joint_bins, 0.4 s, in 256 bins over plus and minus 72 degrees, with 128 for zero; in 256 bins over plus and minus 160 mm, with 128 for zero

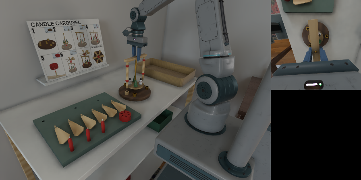R joints 26 17 16 102 -5 61 -98, 520 -105 237, 0 0 -100, 100 -1 0, 23. Torso joints 450. Base. Camera -23 599 504, 53 -70 -48, -78 -62 4

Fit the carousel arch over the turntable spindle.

128 129 128 130 128 125 128 1 128 128 128 128
